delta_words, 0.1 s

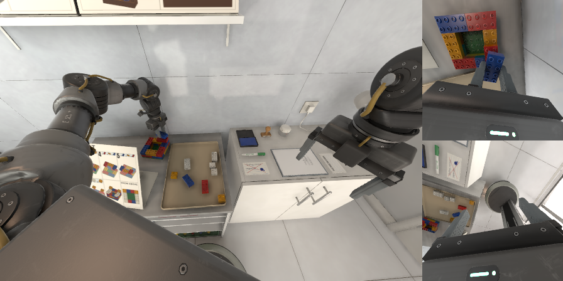R 264 283 167, 0 100 0, 60 0 -80, 110. L -295 582 603, 0 100 0, 43 0 90, 30. Base. Camera 687, 0 73 68, 100 0 0

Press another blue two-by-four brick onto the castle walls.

R right 1 L left 49 away 6 ccw 12 close 11 B500500500
